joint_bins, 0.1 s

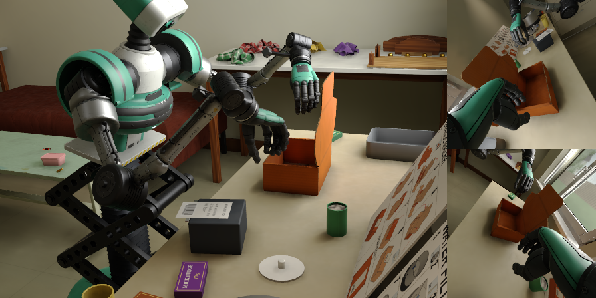R joints 54 33 -8 105 80 -100 -35, 527 -178 902, 4 13 -99, 29 95 14, 29, tips 15 24 124, 21 68 125, 4 68 125, -13 69 122, -27 71 110. L joints 50 49 -12 111 91 -88 -29, 506 200 902, 4 -14 -99, -39 91 -14, 23, tips 15 -27 125, 21 -65 125, 4 -66 125, -13 -66 121, -28 -68 109. Torso joints 138. Base. Camera 906 -1208 1311, -40 85 -34, 91 40 -6

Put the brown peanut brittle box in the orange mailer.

129 128 127 128 127 128 128 76 128 128 128 128 128 128 128 128 128 128 128 128 128 128 128 127 128 128 127 128 128 127 62 128 128 128 128 128 128 128 128 128 128 128 128 128 128 128 128 131 114 128
